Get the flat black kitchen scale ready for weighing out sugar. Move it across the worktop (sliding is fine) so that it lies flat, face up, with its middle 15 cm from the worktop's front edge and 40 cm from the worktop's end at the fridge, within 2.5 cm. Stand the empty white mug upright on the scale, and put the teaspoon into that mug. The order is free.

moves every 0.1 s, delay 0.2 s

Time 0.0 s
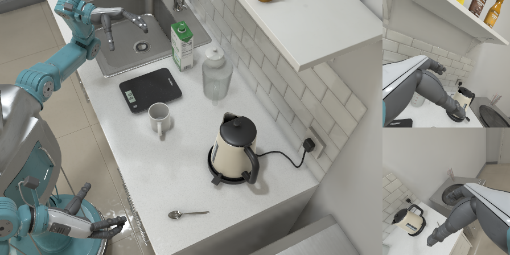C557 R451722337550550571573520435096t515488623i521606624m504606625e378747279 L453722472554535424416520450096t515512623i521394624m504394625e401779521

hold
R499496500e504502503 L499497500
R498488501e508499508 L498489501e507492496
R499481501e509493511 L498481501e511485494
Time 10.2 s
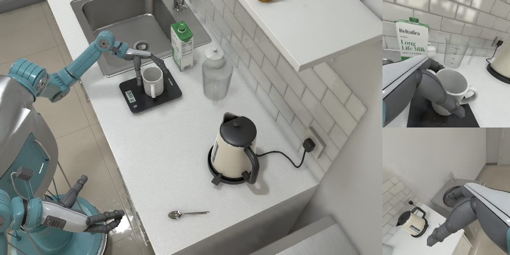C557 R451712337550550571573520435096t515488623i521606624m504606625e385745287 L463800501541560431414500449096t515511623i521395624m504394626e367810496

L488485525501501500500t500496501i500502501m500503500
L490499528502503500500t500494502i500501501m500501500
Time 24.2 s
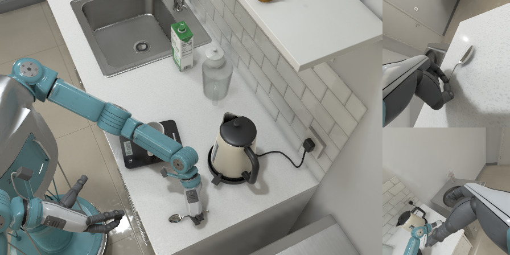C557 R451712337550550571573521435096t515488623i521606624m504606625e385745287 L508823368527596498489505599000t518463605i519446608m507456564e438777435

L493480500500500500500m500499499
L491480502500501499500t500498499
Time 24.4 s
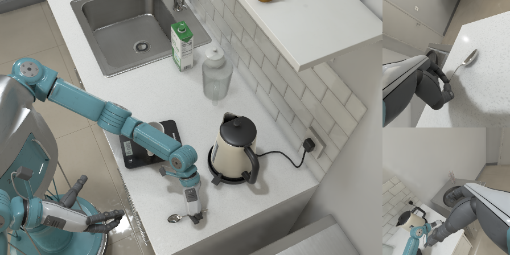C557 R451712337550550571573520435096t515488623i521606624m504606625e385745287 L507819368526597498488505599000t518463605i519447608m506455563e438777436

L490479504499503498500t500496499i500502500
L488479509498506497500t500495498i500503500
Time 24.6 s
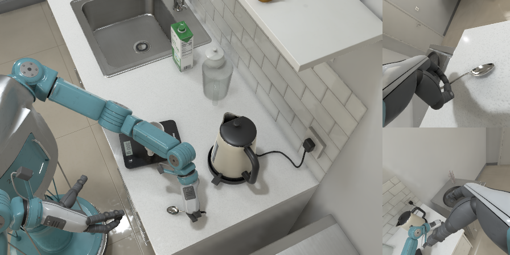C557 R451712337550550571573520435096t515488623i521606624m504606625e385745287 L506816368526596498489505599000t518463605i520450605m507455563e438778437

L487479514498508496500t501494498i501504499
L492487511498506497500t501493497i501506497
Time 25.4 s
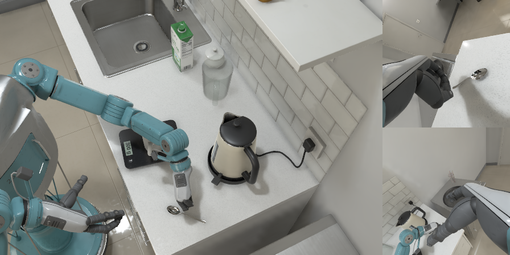C557 R451712337550550571573521435096t515488623i521606624m504606625e385745287 L501807373531595492498509600000t517460605i520451607m507455562e438782446

L502507496t500509501i499488501m500503509
L504510493501500500500t499510500i498484502m500504510
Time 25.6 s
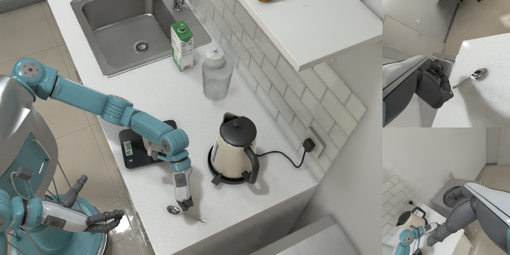C557 R451712337550550571573520435096t515488623i521606624m504606625e385745287 L501807372531595492498509600000t518461605i520449607m507454561e438782446

L505513491t500510501i498488501m500501509
L506514490501499500500m500499506
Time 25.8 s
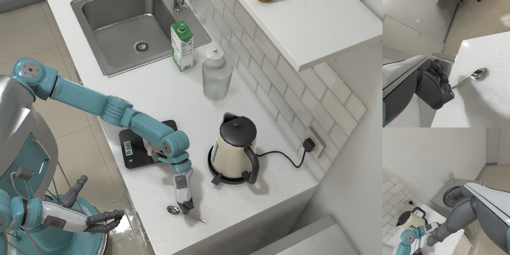C557 R451712337550550571573520435096t515488623i521606624m504606625e385745287 L502809371531595493498508600004t517467606i519440608m507457569e438782444

L505514491
L505514491501499499500
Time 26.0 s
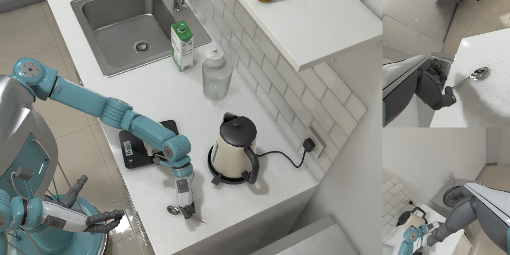C557 R451712337550550571573520435096t515488623i521606624m504606625e385745287 L503812369531595494498507600011t518472606i518434608m507457573e438781442

L505514491502500499500t499500500
L504514492501500500500t500499500i500501500
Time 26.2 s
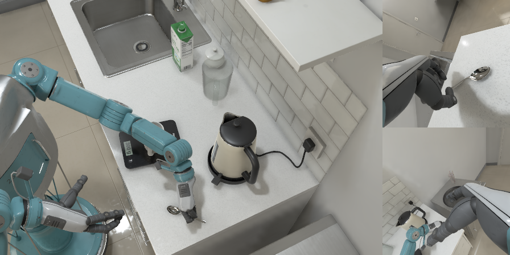C557 R451712337550550571573520435096t515488623i521606624m504606625e385745287 L504815367531595495497507600013t518473606i518434608m507456574e438780439

L504513495t500499500
L502513498
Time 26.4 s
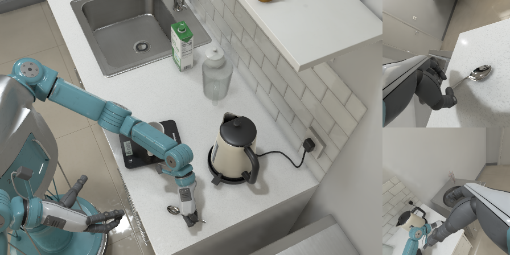C557 R451712337550550571573520435096t515488623i521606624m504606625e385745287 L505818365531595496497506600012t517473606i518434608m507456574e438779436

L501512500
L500511502500499501500
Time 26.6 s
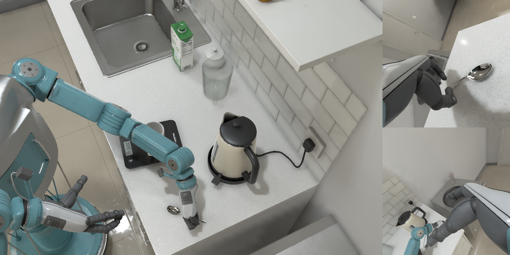C557 R451712337550550571573520435096t515488623i521606624m504606625e385745287 L506821365531595495497506600012t518472606i518435608m507456574e437779435

L501508505500497503500
L502504509500495506500
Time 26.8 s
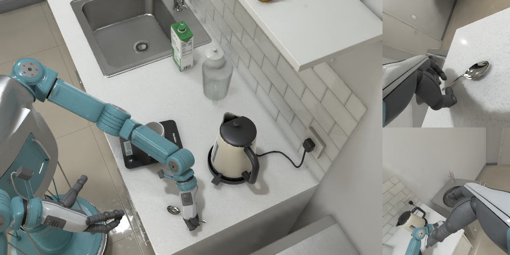C557 R451712337550550571573520435096t515488623i521606624m504606625e385745287 L506823365530595496497506600011t518472606i518435608m507456574e437780435

L502501513500494508500
L502500515499493509500
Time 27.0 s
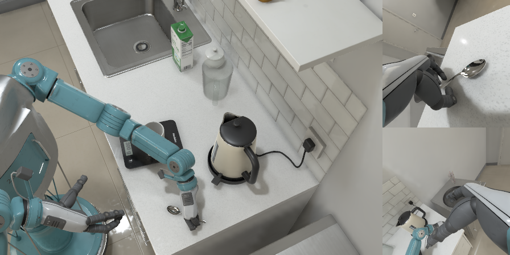C557 R451712337550550571573520435096t515488623i521606624m504606625e385745287 L506825366528596496494506600011t518472606i518435608m507456574e437780435

L501500515499493509500
L500500515499493509500
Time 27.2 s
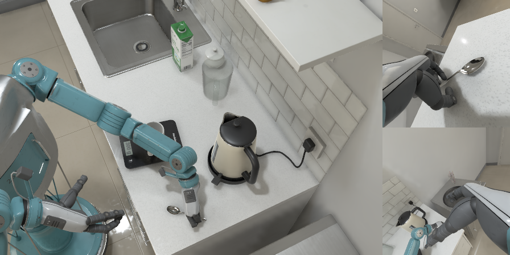C557 R451712337550550571573520435096t515488623i521606624m504606625e385745287 L506825370520598497488505599011t518472606i518435608m507456574e438779436

L498500513499493508500
L498501509499495506500
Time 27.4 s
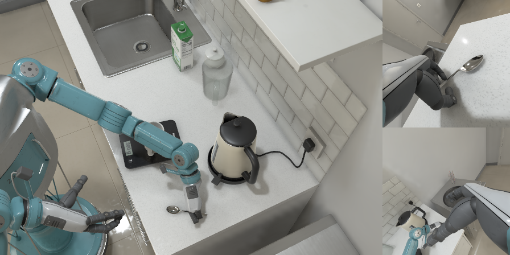C557 R451712337550550571573520435096t515488623i521606624m504606625e385745287 L506825373514599497482505598011t518472606i518435608m507456574e438778437

L499501507499497504500
hold
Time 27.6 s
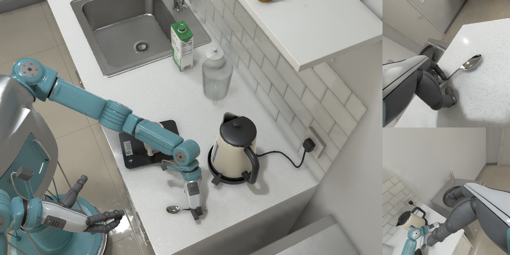C557 R451712337550550571573520435096t515488623i521606624m504606625e385745287 L505825376509600497478505597011t518472606i518435608m507456574e438779439

hold
hold
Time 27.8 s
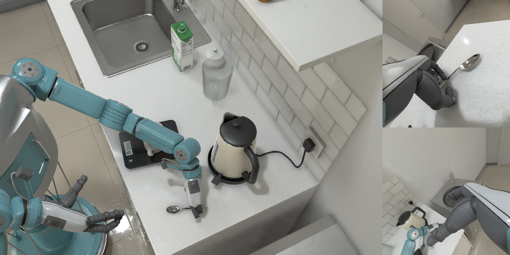C557 R451712337550550571573521435096t515488623i521606624m504606625e385745287 L505825377508600496477505597011t518472606i518435608m507456574e438779440

hold
L499500494500504499500
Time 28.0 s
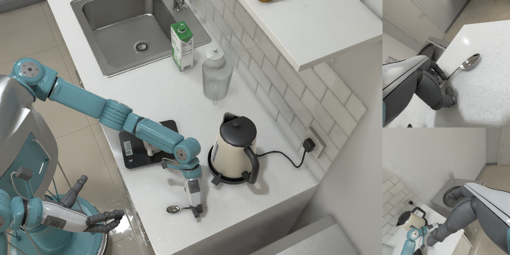C557 R451712337550550571573520435096t515488623i521606624m504606625e385745287 L505825377508600496477505597011t518472606i518435608m507456574e438779440

L499500490500507498500
L499500492501505498500
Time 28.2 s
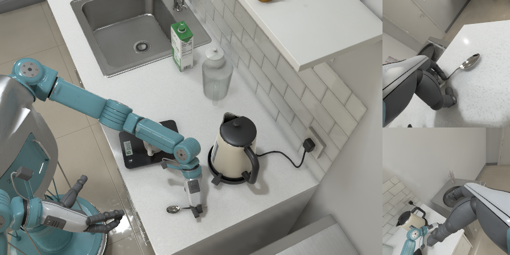C557 R451712337550550571573520435096t515488623i521606624m504606625e385745287 L505825376508600496477505597011t518472606i518435608m507456574e438779440

L500501497501502499500
hold
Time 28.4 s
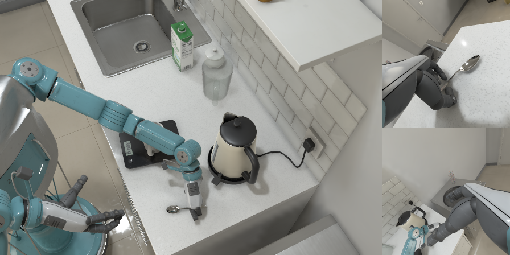C557 R451712337550550571573521435096t515488623i521606624m504606625e385745287 L505825374509599496483505598011t518472606i518435608m507456574e438778437

L500501500
L500502500
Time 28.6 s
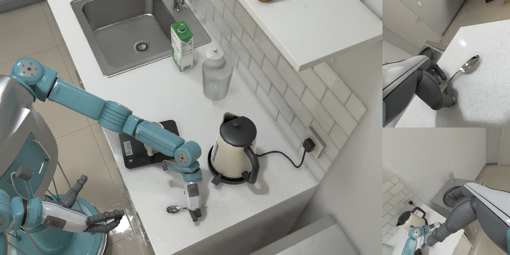C557 R451712337550550571573520435096t515488623i521606624m504606625e385745287 L505825373510599497484505599011t518472606i518435608m507456574e439777436

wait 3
Lt500496501i500505500
hold
L500502500i500505500
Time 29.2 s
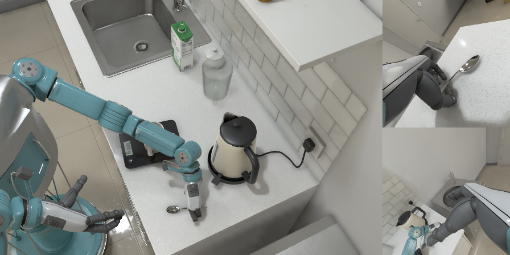C557 R451712337550550571573520435096t515488623i521606624m504606625e385745287 L505825374510599497484505599011t518472606i518435608m507456574e439777436

Lt500497500i500505500
Li500505500
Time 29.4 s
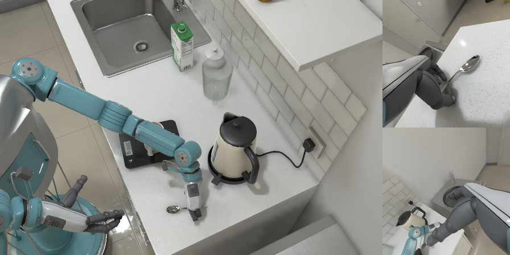C557 R451712337550550571573520435096t515488623i521606624m504606625e385745287 L505825374510599497484505599006t517469606i518439608m507456574e439777436

L500503500t500498500i500505500
Lt500497500i500505500
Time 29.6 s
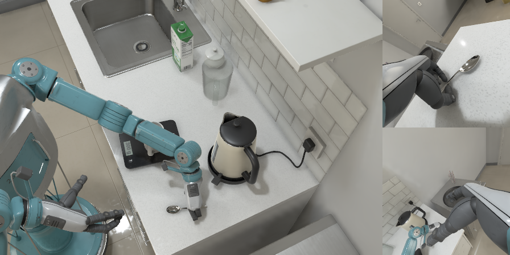C557 R451712337550550571573520435096t515488623i521606624m504606625e385745287 L505825373510599497484505599003t517467606i518441608m507456574e439777436

Lt500497500i500505500
Lt500499500i500502500
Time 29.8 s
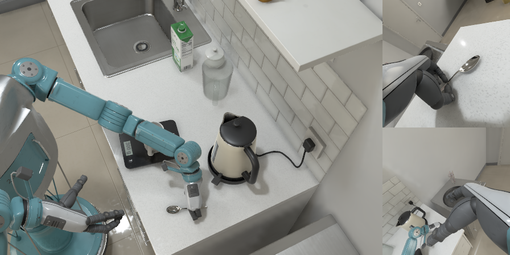C557 R451712337550550571573520435096t515488623i521606624m504606625e385745287 L505825373510599497484505599001t517466606i519444608m507456574e439777436

Lt501498498i501503498m500500499
Lt501494496i501506496m500500497
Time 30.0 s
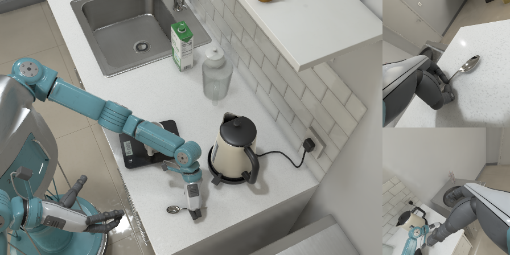C557 R451712337550550571573520435096t515488623i521606624m504606625e385745287 L505825373510599496484505599000t517465606i519446608m507456574e439777436

L500503501t502491495i502509495
Lt501491496m500500497
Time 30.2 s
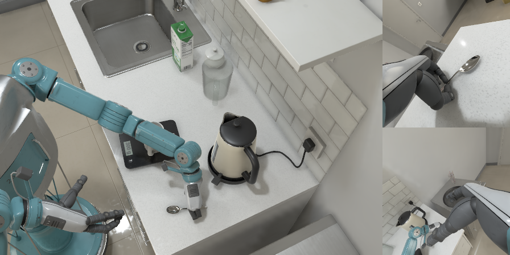C557 R451712337550550571573520435096t515488623i521606624m504606625e385745287 L505825373510599497484505599000t518464605i519447607m507456573e439777436

Lt501490496i501509496m500500497
L500503501m500500497
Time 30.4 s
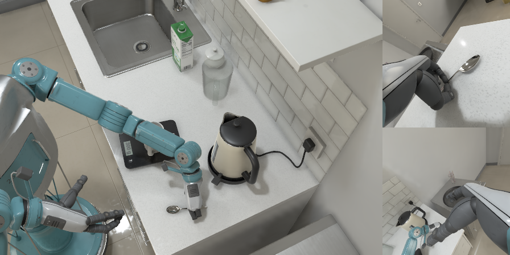C557 R451712337550550571573520435096t515488623i521606624m504606625e385745287 L505825373510599496483505598000t518464605i521448607m507456571e439777436

Lm500500497
Lm500500497
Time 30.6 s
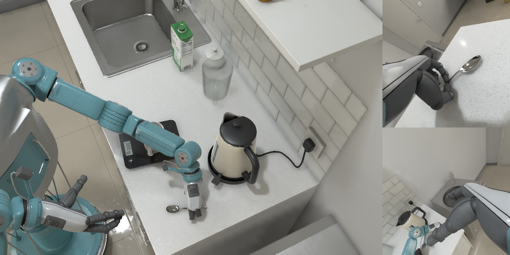C557 R451712337550550571573520435096t515488623i521606624m504606625e385745287 L505825373510599496483505598000t518463605i523448607m507456570e439777436

hold
Lt502491496i498509495m500500497
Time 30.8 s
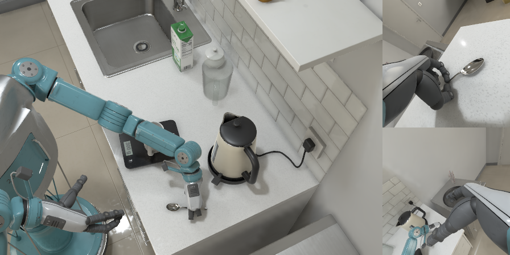C557 R451712337550550571573520435096t515488623i521606624m504606625e385745287 L505825373510599496483505598000t517463605i523448607m507456567e439777436

hold
Lm500500497
L501501500500500500500
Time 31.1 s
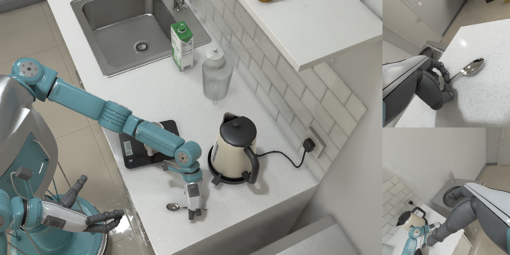C557 R450712337550550571573520435096t515488623i521606624m504606625e385745287 L505825373510599496483505598000t517463605i521448607m507456565e439777436

L500501501
L500500501i502508495m500499499
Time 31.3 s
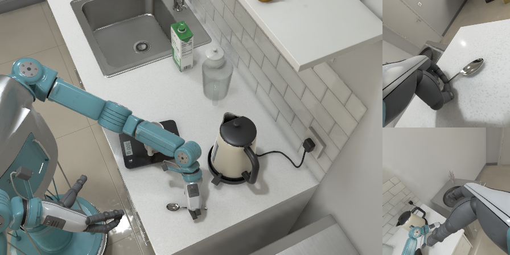C557 R450712337550550571573520435096t515488623i521606624m504606625e385745287 L505825373510599496484505599000t517464605i519448607m507456564e439777436

L499498501i501507496
L499493500t502494498i501504498m500499501
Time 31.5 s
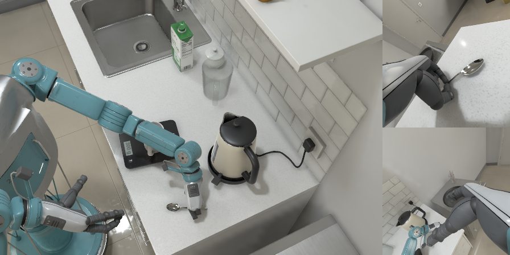C557 R451712337550550571573520435096t515488623i521606624m504606625e385745287 L505825373510599496484506598000t517463605i519448607m507456563e439777436

L498487500t502496499i501503499m500500502
L496483501500501500500t501498500i500502499m500501504
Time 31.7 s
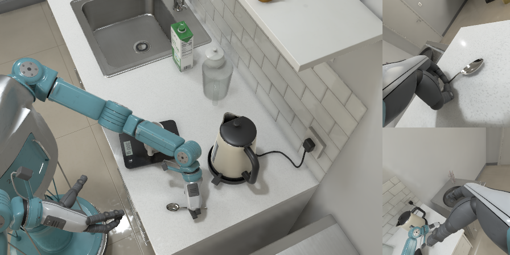C557 R451712337550550571573521435096t515488623i521606624m504606625e385745287 L505824373510599496484505598000t517463605i519448607m507455563e439777437

L494481502
L492478505499503498500i500503498m500501504
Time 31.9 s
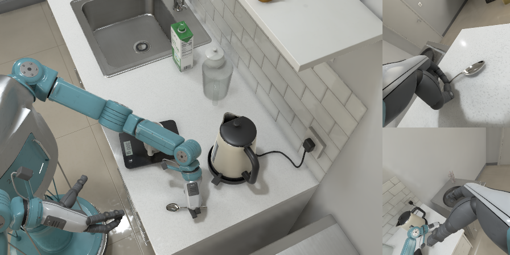C557 R451712337550550571573520435096t515488623i521606624m504606625e385745287 L504821374510599496484505599000t518463605i519447608m507455564e439777438

L490476509498506496500t501497499i501504498
L488476515496509493500
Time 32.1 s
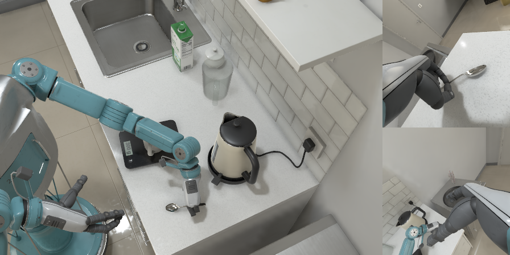C557 R451712337550550571573520435096t515488623i521606624m504606625e385745287 L503817374510599496485505599000t518463606i519447608m507456566e439779441

L487475520495512491500
L486475523495514489500
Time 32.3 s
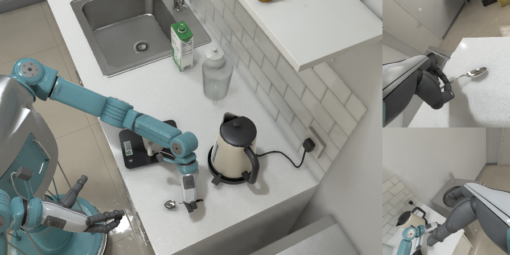C557 R451712337550550571573521435096t515488623i521606624m504606625e385745287 L501811376514599493490508599000t519463606i519448608m507457568e438781446

L486474524495514489500
L486475524494515489500
